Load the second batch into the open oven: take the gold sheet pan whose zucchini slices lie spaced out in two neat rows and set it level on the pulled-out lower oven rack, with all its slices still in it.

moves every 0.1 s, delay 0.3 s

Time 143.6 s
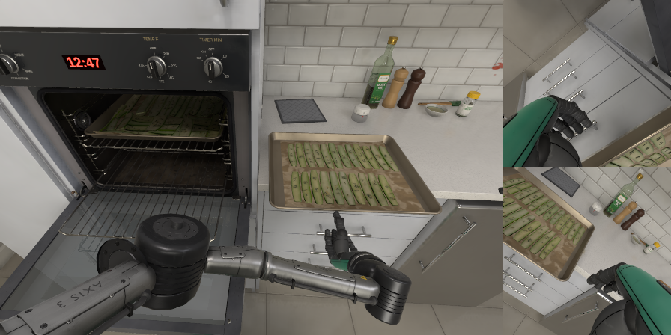C541 R620582313500600500505500600096t515488623i521604625m504606625r487607622l472604602e623521205 L550622337503500600500400500057t515489624i521417626m504418625r488417622l473415609e473575290

L504498524e504504494
L503499524e505503494
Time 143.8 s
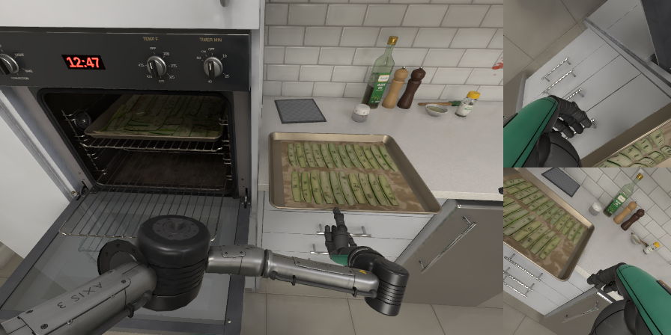C541 R620582313500600500505500600096t515488623i521604625m504606625r487607622l472604602e623521205 L550622341503500600500400500057t515489624i521417626m504418625r488417622l473415609e473576289

L502499524e505502495
L502500523e506500497
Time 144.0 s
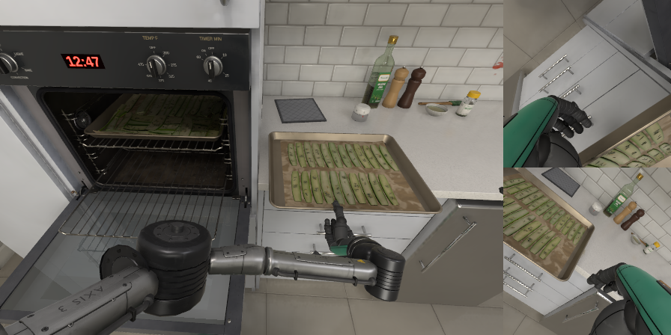C541 R620581313500600500505500600096t515488623i521604625m504606625r487607622l472604602e623521205 L551621346503500600500400500057t515489624i521417626m504418625r488417622l473415609e474577288

L502500522e507496499
L501500521e507493500
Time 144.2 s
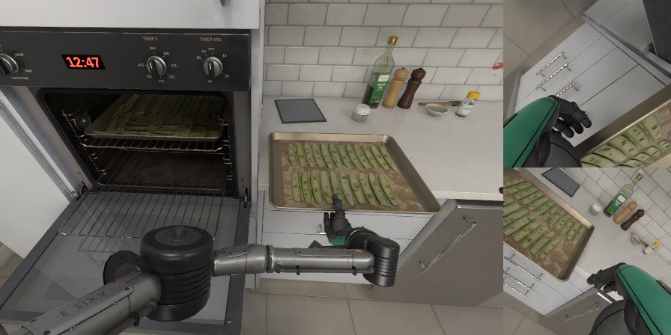C541 R620582313500600500505500600096t515488623i521604625m504606625r487607622l472604602e623521205 L552621352503500600500400500057t515489624i521417626m504418625r488417622l473415609e475577287

L501500517
L500500512
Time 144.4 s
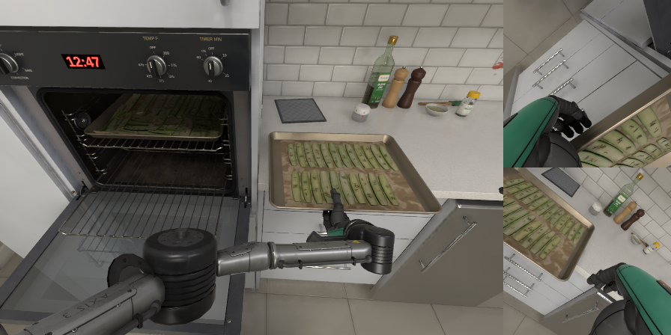C541 R620581313500600500505500600096t515488623i521604625m504606625r487607622l472604602e623521205 L552621356503500600500400500057t515489624i521417626m504418625r488417622l473415609e477576286

L500500506
L500500502
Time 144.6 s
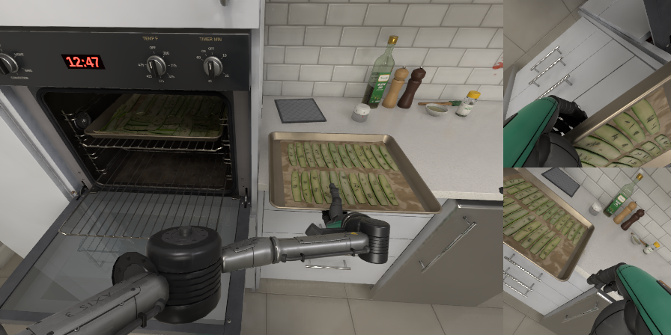C541 R620582313500600500505500600096t515488623i521604625m504606625r487607622l472604602e623521205 L552621360503500600500400500057t515489624i521417626m504418625r488417622l473415609e479575286

hold
hold
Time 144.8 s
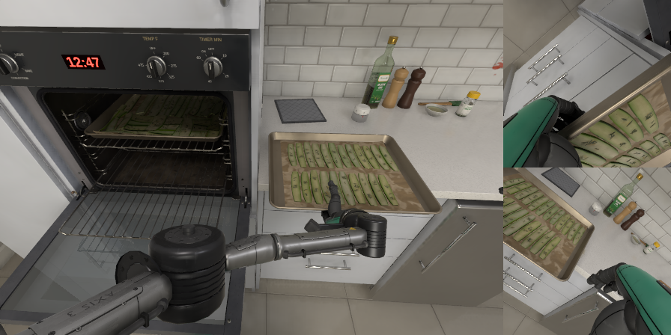C541 R620582313500600500505500600096t515488623i521604625m504606625r487607622l472604602e623521205 L552621361503500600500400500057t515489624i521417626m504418625r488417622l473415609e480574286

Lt502485500i500514500m500512500r500513500l499513501
Lt502481500i502508502m499509502r497509502l498517501
Li501512500m499509502r498509502l499517500
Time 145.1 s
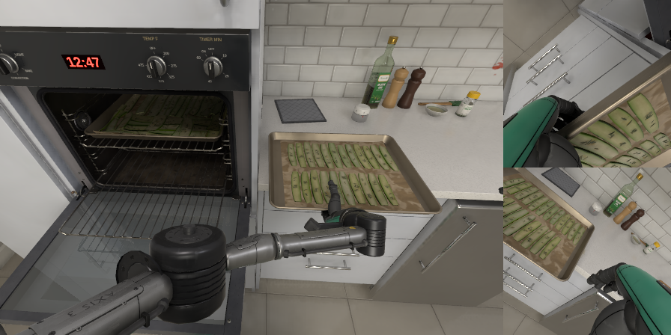C541 R620582313500600500505500600096t515488623i521604625m504606625r487607622l472604602e623521205 L552622362503500600500400500057t515489624i521417626m504418625r488417622l473415609e480574286

Li500514498m500511500r499510501l500513500
Li499515497m500513499r501512500l502510499
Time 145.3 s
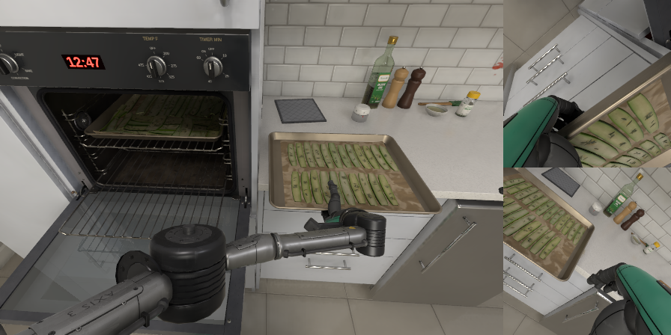C541 R620582313500600500505500600096t515488623i521604625m504606625r487607622l472604602e623521205 L552622362503500600500400500042t516481625i521425626m504424626r487424622l472423610e480574286

Lt500498500i499513497m501513498r502513498
Li499512497m501512497r502510498l502505499
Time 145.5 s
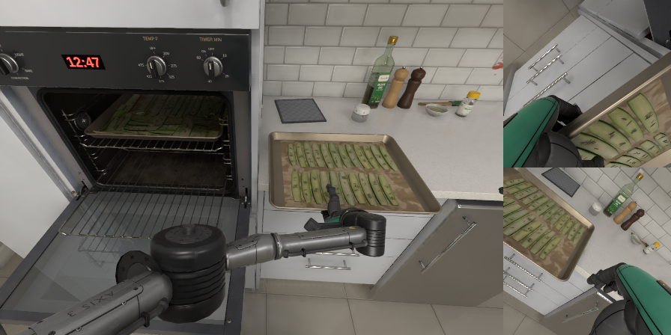C541 R620582313500600500505500600096t515488623i521604625m504606625r487607622l472604602e623521205 L552622362503500600500400500027t517472625i522430626m503428627r485428624l471433610e480574286

Lt499498500i499512497m501514495r501508498l502507499
Li499513496m501514494r501511497l502508499
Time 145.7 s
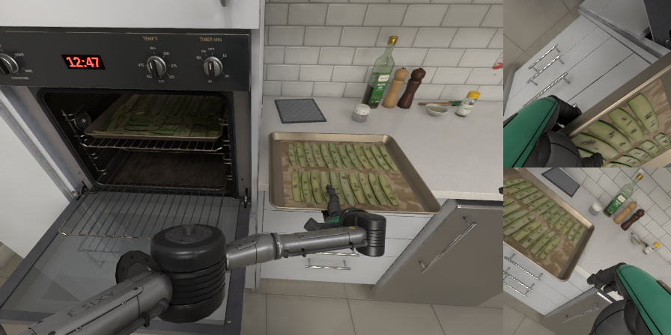C541 R620582313500600500505500600096t515488623i521604625m504606625r487607622l472604602e623521205 L552622362503500600500400500018t517471625i522439625m503438626r486437623l472439609e480574286

Lt499497499l502508499
Lm500512494
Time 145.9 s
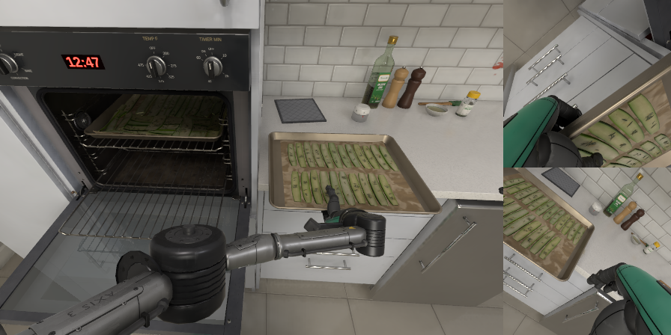C541 R620582313500600500505500600096t515488623i521604625m504606625r487607622l472604602e623521205 L552622361503501600501400501015t517471625i521441625m504441626r487441623l472441609e479574286

Lt499496499l502505498
L500496499
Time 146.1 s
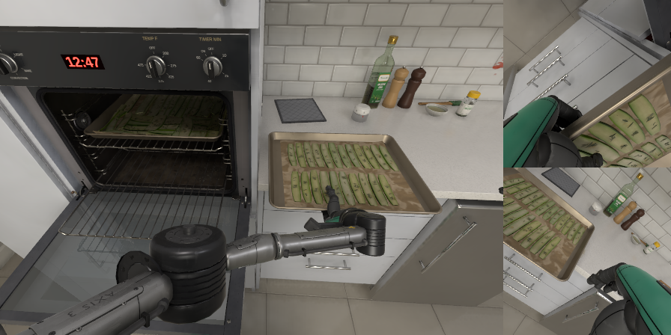C541 R620582313500600500505500600096t515488623i521604625m504606625r487607622l472604602e623521205 L552622361503502600501400502014t516471625i521443625m505443626r487443623l472443610e480574286

L500494499504500498500
L500491499505500498500
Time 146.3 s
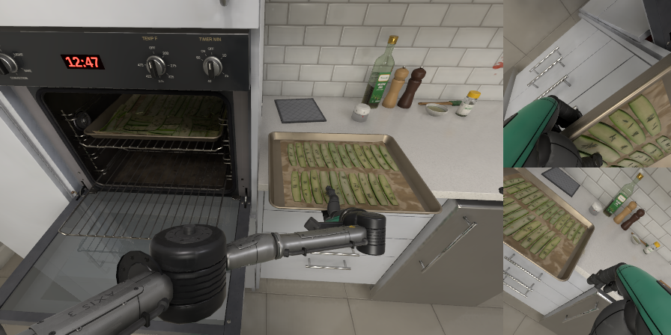C541 R620582313500600500505500600096t515488623i521604625m504606625r487607622l472604602e623521204 L552622361503503600502400503012t516470624i521443625m504443626r487443623l472444610e480574286

L501488498506500498500
L501486497507500497500
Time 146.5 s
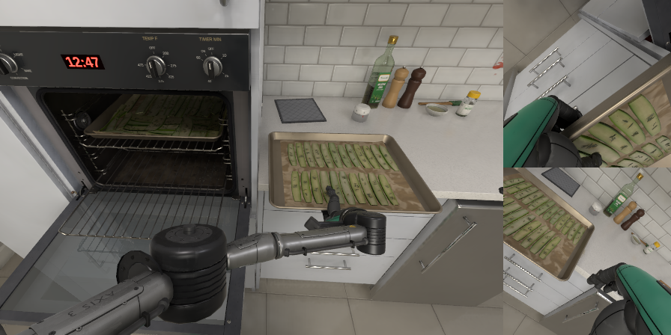C541 R620582313500600500505500600096t515488623i521604625m504606625r487607622l472604602e623521204 L552622361503503600502400503012t516470624i521443625m503443626r487443623l472444609e479574286

L500484497508500497500
L500484497508500497500
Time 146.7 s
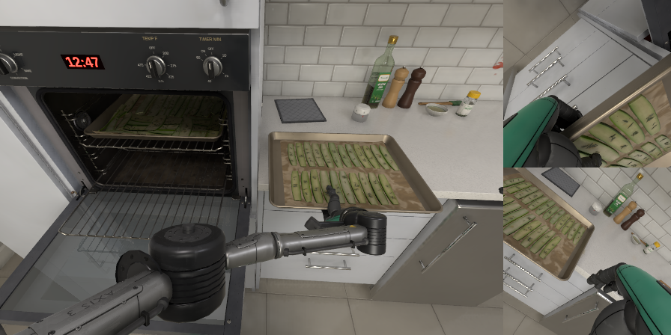C541 R620582313500600500505500600096t515488623i521604625m504606625r487607622l472604602e623521204 L552621361503502600502400502013t515471624i521443625m503443626r487443623l472443609e479574286

L500487498508500497500
L500491498
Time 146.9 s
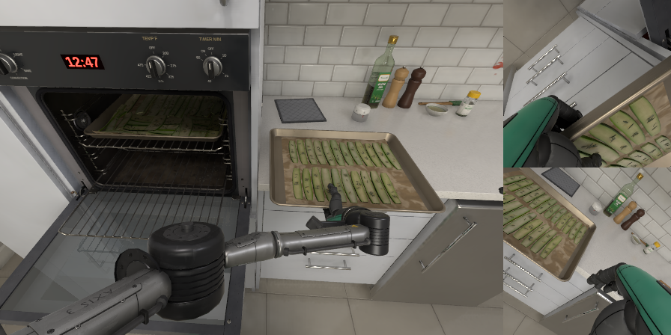C541 R620582313500600500505500600096t515488623i521604625m504606625r487607622l472604602e623521204 L553618360503499600501400499013t515471624i521443625m503443626r487443623l472443610e478574287

L500494499
hold
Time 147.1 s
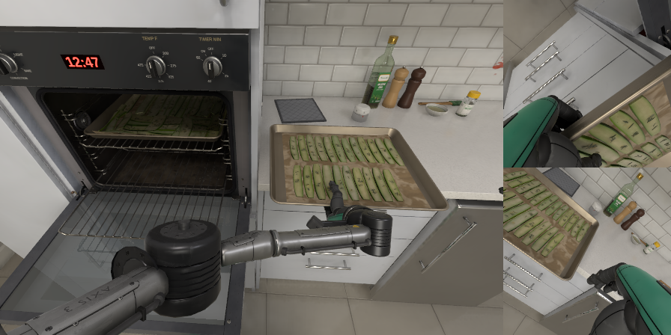C541 R620582313500600500505500600096t515488623i521604625m504606625r487607622l472604602e623521204 L553615360503496600501400496013t515471624i521443625m503443626r487443623l472443609e477574288

hold
L500497499505500497500
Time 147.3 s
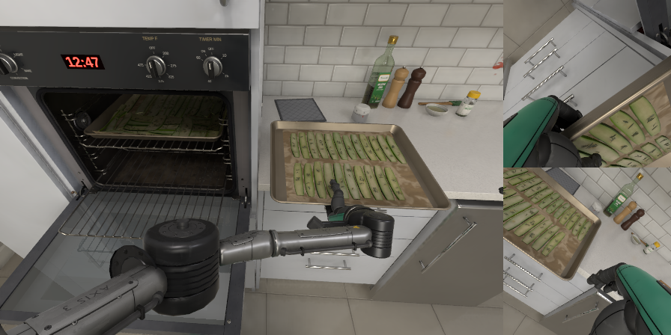C541 R620582313500600500505500600096t515488623i521604625m504606625r487607622l472604602e623521204 L553614360504495600500400495013t515471624i521443625m503443626r487443623l472443609e477574288

L499497499506500497500
L499497497506500497500
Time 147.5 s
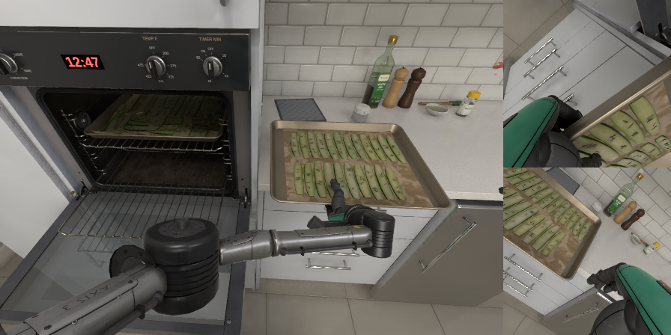C541 R620582313500600500505500600096t515488623i521604625m504606625r487607622l472604602e623521204 L553614360503495600500400495013t515471624i521443625m503443626r487443623l472443609e477574288

L499497492504500497500
L500497486502500497500
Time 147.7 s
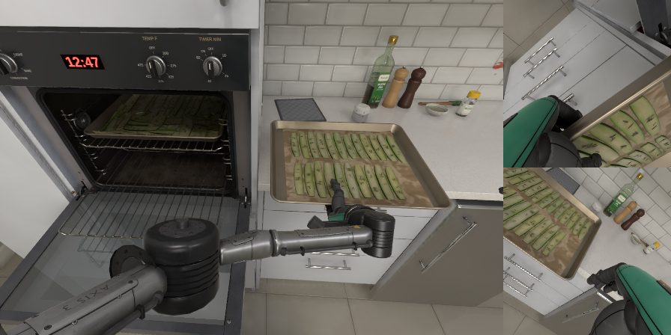C541 R620582313500600500505500600096t515488623i521604625m504606625r487607622l472604602e623521204 L553614360503494600500400494013t515471624i521443625m503443626r487443623l472443609e477574288

L499497480500500498500
L498497474500500498500
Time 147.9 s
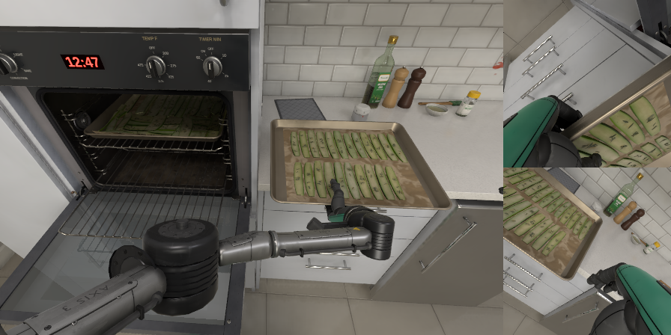C541 R620582313500600500505500600096t515488623i521604625m504606625r487607622l472604602e623521204 L553614359503492600499400492013t515471624i521443625m503443626r487443623l472443609e476574288

L497497466501500497500
L494498459502500497500
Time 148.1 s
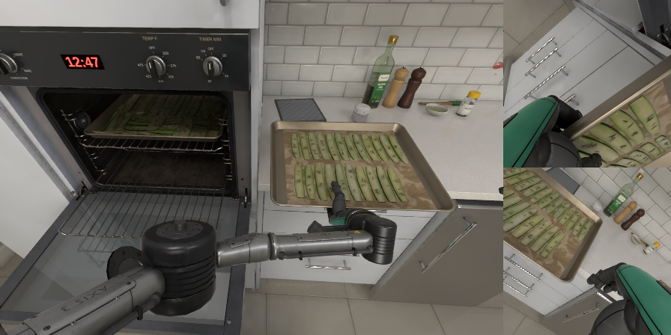C541 R620582313500600500505500600096t515488623i521604625m504606625r487607622l472604602e623521204 L553614356504495600499400495013t515471624i521443625m503443626r487443623l472443609e475575288

L492498453
L491498450e490519488
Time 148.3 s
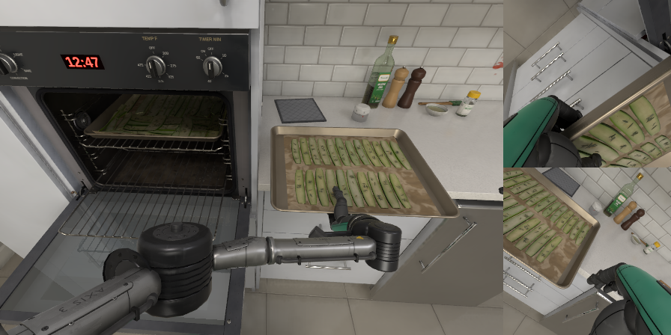C541 R620582313500600500505500600096t515488623i521604625m504606625r487607622l472604602e623521204 L552614350504498600499400498013t515471624i521443625m503443626r487443623l472443609e473577287

L491497449e491526480
L490498448e492528475
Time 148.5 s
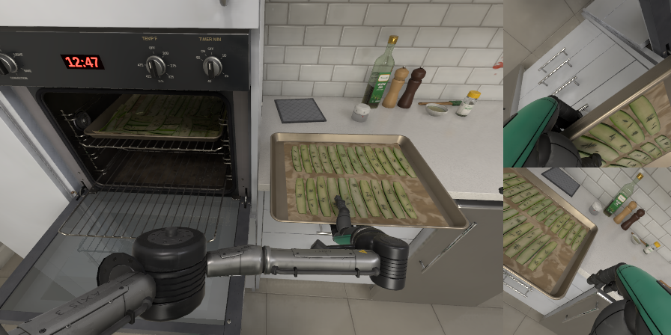C541 R620582313500600500505500600096t515488623i521604625m504606625r487607622l472604602e623521204 L551614340504499600499400499013t515471624i521443625m503443626r487443623l472443609e470580286

L490498448e493528470
L485498450e488529464
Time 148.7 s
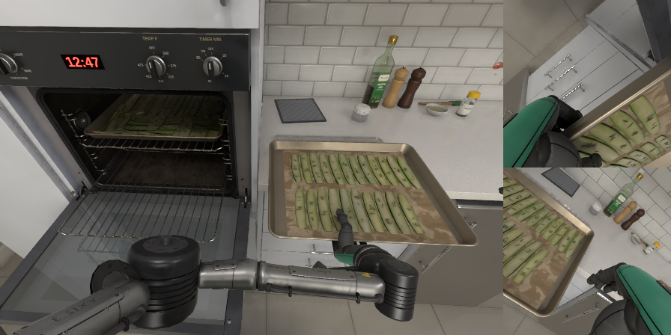C541 R620582313500600500505500600096t515488623i521604625m504606625r487607622l472604602e623521205 L549615327505499600499400499013t515471624i521443625m503442626r487442623l472443609e468585283

L478499454504500498500e480530461
L467501464e470527464
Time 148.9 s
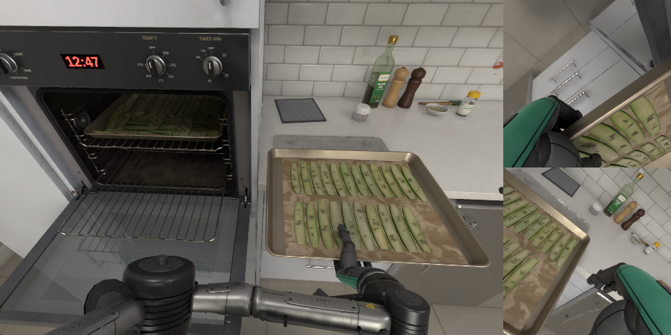C541 R620582313500600500505500600096t515488623i521604625m504606625r487607622l472604602e623521204 L547615319505499600499400499013t515471624i521443625m503442626r487443623l472443609e466591277

L457503478e460519478
L450504491
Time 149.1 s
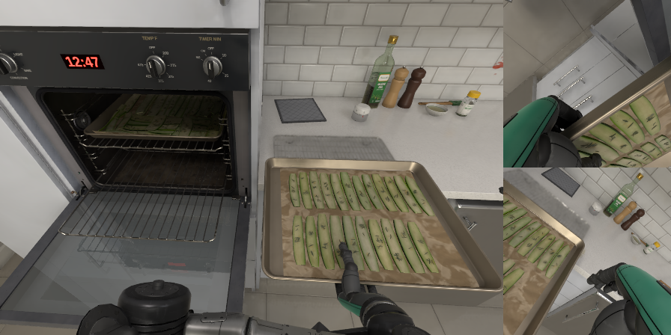C541 R620582313500600500505500600096t515488623i521604625m504606625r487607622l472604602e623521205 L544615308505499600499400499013t515471624i521443625m503443626r487442623l472443609e462598268

L448504500
L448504504
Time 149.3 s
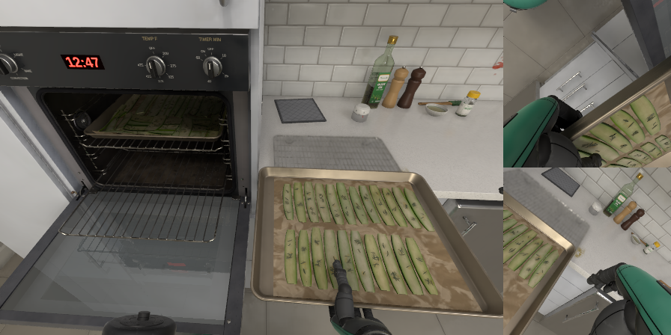C541 R620582313500600500505500600096t515488623i521604625m504606625r487607622l472604602e623521205 L536616301505500600499400500013t515471624i521443625m503443626r487442623l472443609e454602263

L449505504
L449505503
